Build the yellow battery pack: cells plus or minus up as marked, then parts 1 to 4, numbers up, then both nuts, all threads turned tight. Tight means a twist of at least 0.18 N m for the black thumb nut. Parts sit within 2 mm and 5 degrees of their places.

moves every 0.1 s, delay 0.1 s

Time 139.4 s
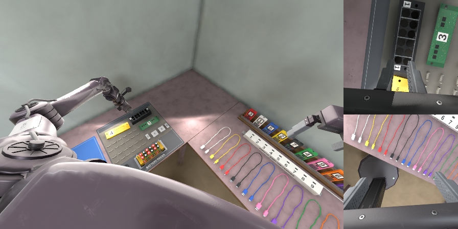C554 R608591288500600500594500465110e614505214 L430674381519597517568499426021e399580301 E520554

B502504481
hold
hold
hold
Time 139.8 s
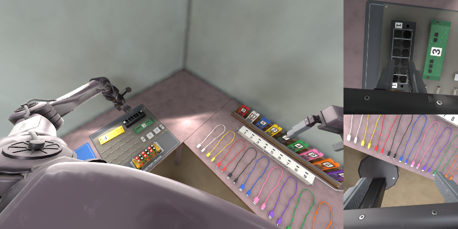C554 R607591288500600500594500465110e614505214 L430674381519597517568500426021e398580302 E520554

hold
hold
L501509499500500500540
L501519499500500500540
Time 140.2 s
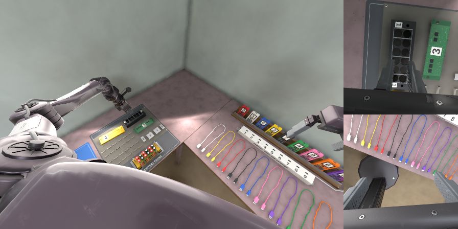C554 R608591288500600500594500465110e614505214 L430674381519597517568500426021e398580302 E520554

L501526498501500500540
L501528498501500500540
L500523498500500501540
L500513499500500501540
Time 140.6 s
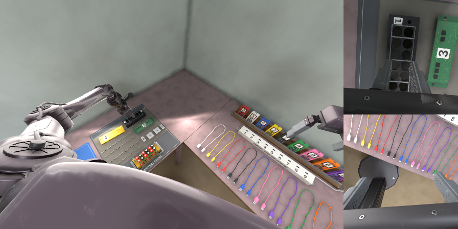C554 R608591288500600500594500465110e614505214 L430686381519597517568500426036e403585303 E520554

L500505499501500500526
hold
hold
hold
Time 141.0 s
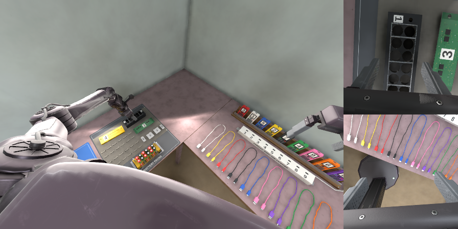C554 R608591288500600500594500465110e614505214 L430689381519597518568500426069e405587303 E520554

hold
hold
L503504500499500500500
L504508501
L503511501
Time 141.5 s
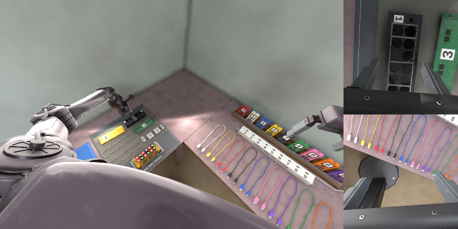C554 R608591288500600500594500465110e614505214 L431690381519597517568499426069e408588305 E520554

L501511499
L501510498
L500508499
hold
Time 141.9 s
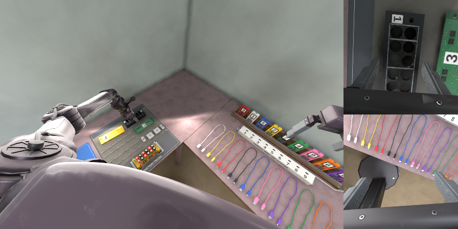C554 R608591288500600500594500465110e614505214 L431695381519597517568499426069e410589305 E520554

L500500498
hold
hold
hold
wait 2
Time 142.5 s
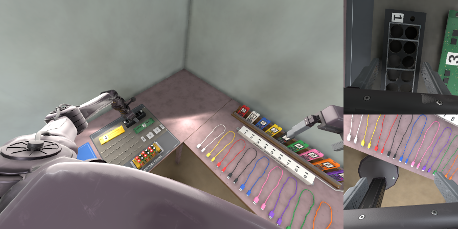C554 R608591288500600500594500465110e614505214 L431696382519597517568500426069e411590306 E520554

hold
hold
L500498498500500500493
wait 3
L501499498500500500493
hold
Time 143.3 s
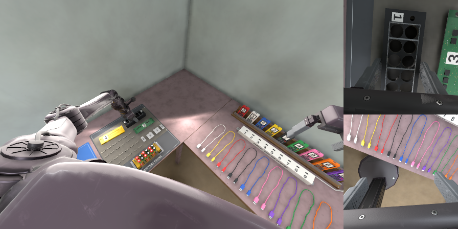C554 R608591288500600500594500465110e614505214 L431696382519597517568499426058e411590306 E520554

L501499499500500500493
L500499499
L500492498500501500500
L500481497500502500504
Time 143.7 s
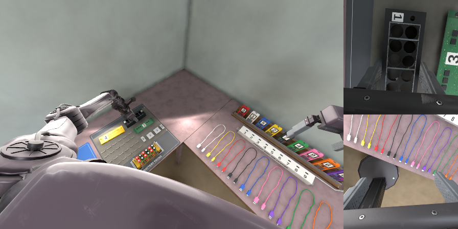C554 R608591288500600500594500465110e614505214 L431695381519597517567499426058e410589306 E520554

L503474492501511502500
L508473482500529504500
L511477475500541506500
L512480474500544506500
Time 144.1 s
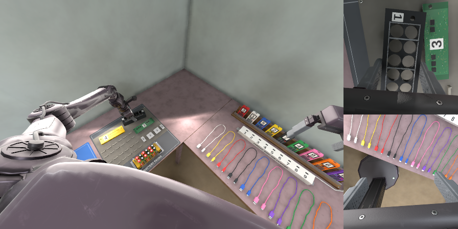C554 R608591288500600500594500465110e614505214 L433686377519598511542502409058e404585304 E520554

L512483473500545507500
L512483473500545507500
L512483472499545507500
L512482472499545507500
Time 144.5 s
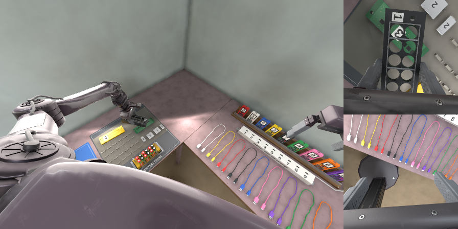C554 R608591288500600500594500465110e614505214 L439677363511599499466503406058e399577304 E520554

L511482473500546506500
L512483473500545506500
L513485470499545506500
L516489465497545504500
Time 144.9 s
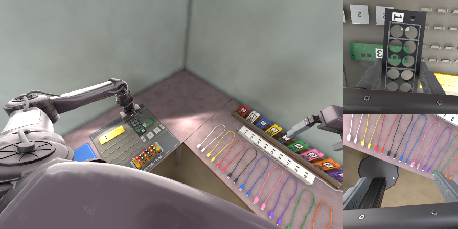C554 R608591288500600500594500465110e614505214 L444671353500600496418498443058e398574305 E520554

L518493459494545502500e504495506
L521496454492545501500e508492511
L522498451491544500500e512489516
L523500449490544500500e518487521
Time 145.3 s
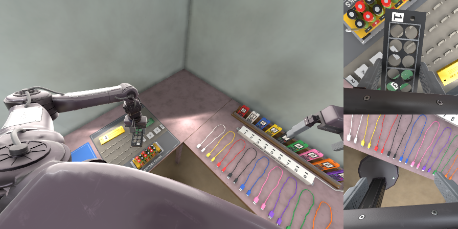C554 R608591288500600500594500465110e614505215 L452669334492599489401493510058e399571307 E520554

L521499452490542500500e524486524
L519499456491538500500e529485525
L514502465493529500500e528489521
L507505478496518500500e520495513
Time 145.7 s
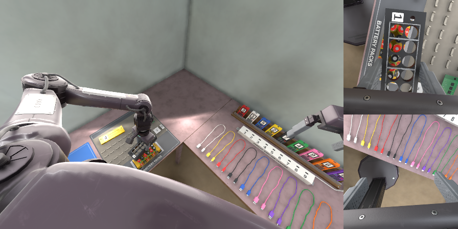C554 R608591288500600500594500465110e614505215 L461669314483597484425498566058e408565316 E520554

L502506489497509500500e511501506
L500503496e505500503
hold
hold
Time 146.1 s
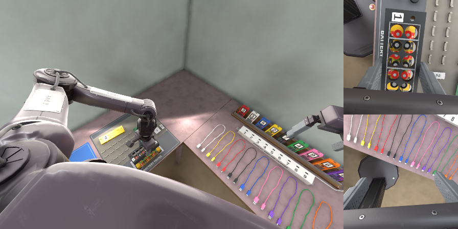C554 R608591288500600500594500465110e614505214 L462671311481597482434500575058e414564320 E520554

hold
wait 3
L499500500
hold
hold
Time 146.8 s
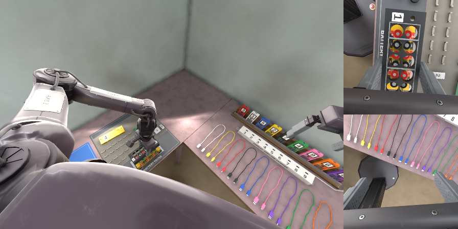C554 R608591288500600500594500465110e614505214 L462671311481597482434500575058e414564320 E520554

hold
L500507498
L499515498501500500500
L499517499
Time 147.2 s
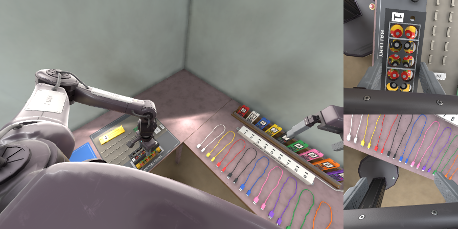C554 R608591288500600500594500465110e614505215 L462673310481597482434500575058e414564320 E520554

L499514500
L499510499500499499500
L499506499
L500503499
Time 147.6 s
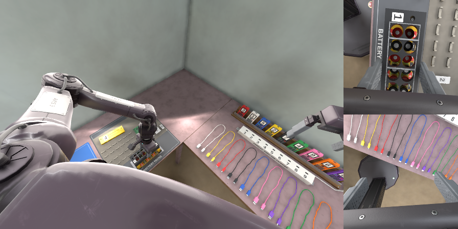C554 R608591288500600500594500465110e614505214 L462679310481597483433500574058e415568320 E520554

hold
hold
L500503499
L499506499
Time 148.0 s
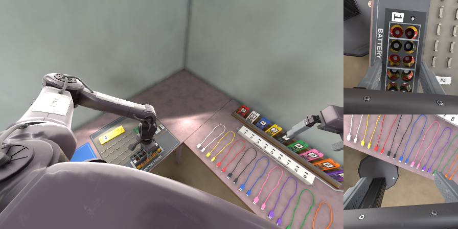C554 R608591288500600500594500465110e614505214 L462680311481597483433500574058e416568320 E520554

L499504500
L499501501
L498500499
L498500497
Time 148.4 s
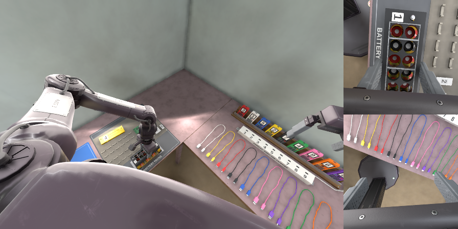C554 R607591288500600500594500465110e614505214 L461682311482597483433501574058e416569320 E520554

L500500497
hold
L501499498
L502499499
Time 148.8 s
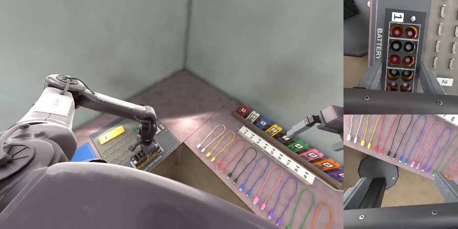C554 R608591288500600500594500465110e614505214 L462682310481597483433500575058e416569320 E520554

L502500501
L501500501
L499501500
L499502499
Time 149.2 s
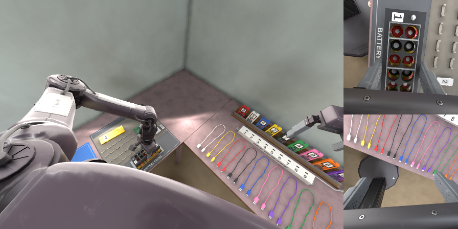C554 R608591288500600500594500465110e614505215 L462682311481597483433500574058e417569320 E520554

hold
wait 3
L499499499
hold
L498499499
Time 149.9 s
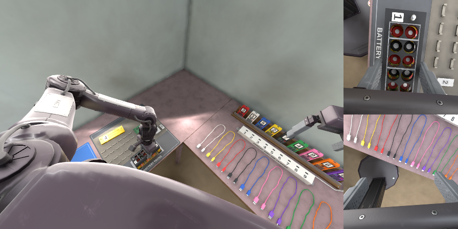C554 R608591288500600500594500465110e614505215 L462683311482597483433500574058e417570320 E520554

hold
hold
L500503499
L500507499
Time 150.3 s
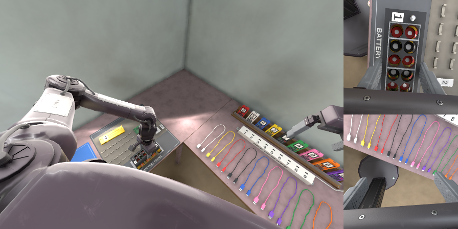C554 R608591288500600500594500465110e614505214 L461683310482597483433500574058e416570320 E520554

L499508499
L499507499
L499504499
hold
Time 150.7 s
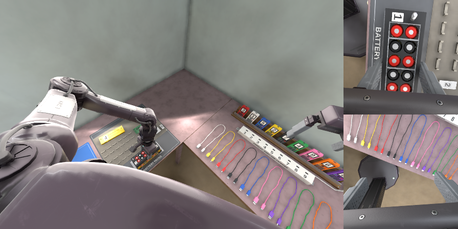C554 R608591288500600500594500465110e614505214 L461686310482597483433500574058e417571320 E520554

hold
L499500499500500500510
L499500499500500500508
hold
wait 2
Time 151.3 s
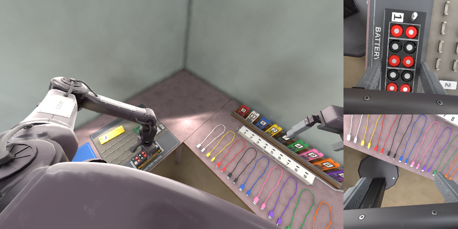C554 R607591288500600500594500465110e614505215 L461686310482597483433500574067e417571320 E520554

hold
L500493499
L500480499
L502472504502493501500
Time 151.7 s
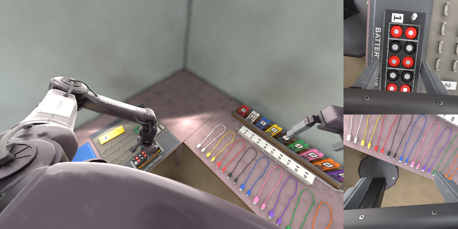C554 R608591288500600500594500465110e614505214 L461684310481597483433500574066e416570320 E520554

L504472513504480502500
L507479520506468503500
L509490525508459503500
L510498528508455503500e505502502
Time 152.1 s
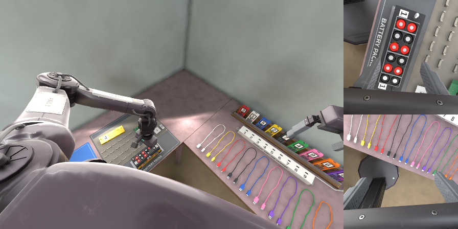C554 R608591288500600500594500465110e614505215 L463674316484597484415495552066e414567319 E520554

L510500528508454504500e508502504
L511500529509455504500e509503504
L511500528509455504500
L511500527508454503500
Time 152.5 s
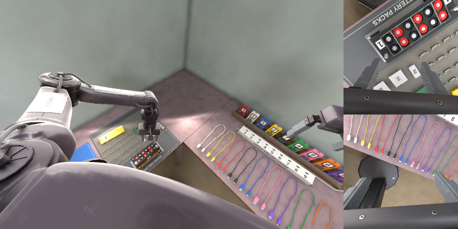C554 R608591288500600500594500465110e614505214 L468674329489598487402487485066e416567320 E520554

L511499527508454503500
L510499528507454502500
L510500529505454501500
L510500529505453500500
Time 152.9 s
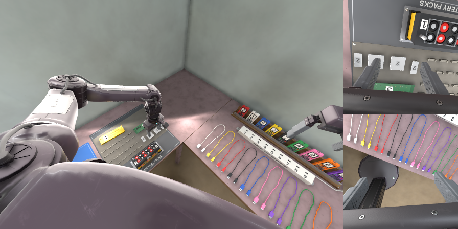C554 R607591288500600500594500465110e614505214 L473674341492599491437488424066e419570321 E520554

L511499528505454500500
L510499528505454500500e515505504
L511500527505453500500
L510506525505456500500
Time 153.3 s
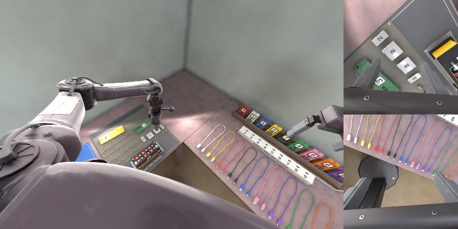C554 R607591288500600500594500465110e614505214 L478674354497600494503494400066e424573322 E520554

L507520520504461500500
L504531513503470499500
L502537505502482499500
L500534500502491500500
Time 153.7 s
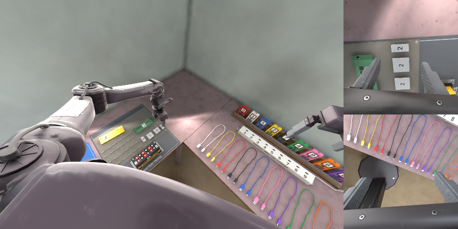C554 R607591288500600500594500465110e614505214 L482684364500600499560499420066e433582321 E520554

L499524498501495500500
L499513499501497499500
L499505499
L499500499500500500500
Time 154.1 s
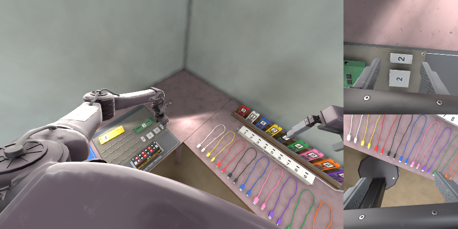C554 R607591288500600500594500465110e614505214 L482694364500600500566500425066e436586319 E520554

hold
hold
L500505499500500500493
L501510499
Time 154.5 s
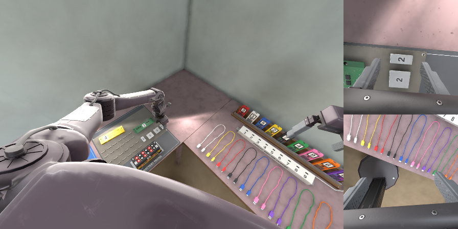C554 R607591288500600500594500465110e614505214 L482694364500600500566500425066e436586319 E520554

L501512499
L501510499
L500505499501500500493
hold
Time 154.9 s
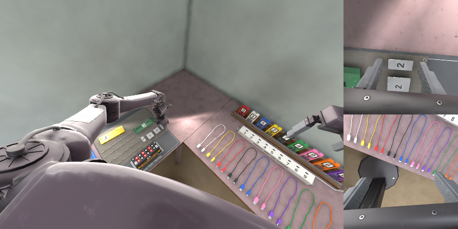C554 R607591288500600500594500465110e614505214 L483699364500600500566500425059e440588319 E520554

hold
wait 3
L499499499500500500493
hold
hold
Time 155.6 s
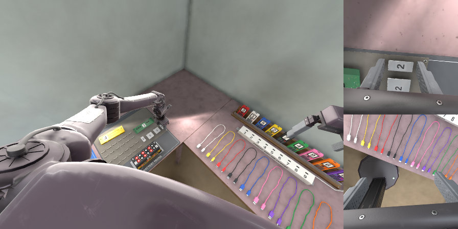C554 R607591288500600500594500465110e614505214 L483699364500600500566500425052e440588318 E520554

hold
hold
L499499498500500500493
hold
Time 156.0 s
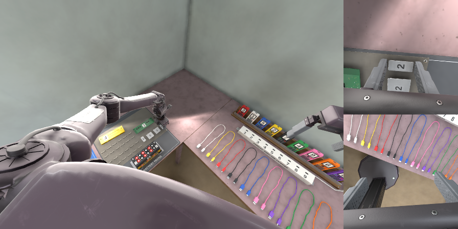C554 R607591288500600500594500465110e614505214 L483699364500600500566500425040e440588319 E520554

L499499499500500500493
hold
hold
L499493498
L499481498
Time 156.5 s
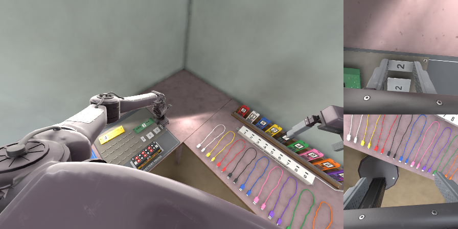C554 R607591288500600500594500465110e614505214 L483699364500600500566500425036e439588319 E520554

L497470491500500499493e479485505
L496472485
L496486489500500500493
hold
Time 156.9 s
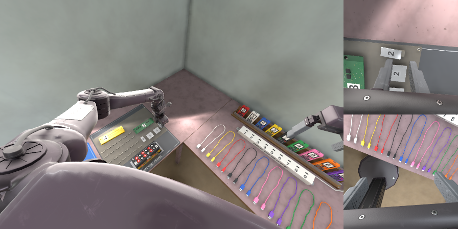C554 R607591288500600500594500465110e614505214 L482689361500600500566500425026e431583319 E520554

L500500499499500500493
hold
L500499500500500500496
L499499499
